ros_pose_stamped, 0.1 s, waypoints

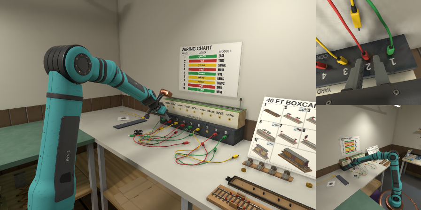R 830 -237 68, 59 -39 -71, 56 83 0, 21. Camera -335 -447 417, 95 22 -21, 22 -97 0
pose: {position: {x: 0.8298, y: -0.2366, z: 0.0675}, orientation: {x: 0.271, y: 0.884, z: -0.111, w: 0.365}}
gripper: {position: 0.0209}

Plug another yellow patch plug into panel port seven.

pose: {position: {x: 0.8267, y: -0.1886, z: 0.0818}, orientation: {x: 0.349, y: 0.856, z: -0.143, w: 0.354}}
gripper: {position: 0.0248}
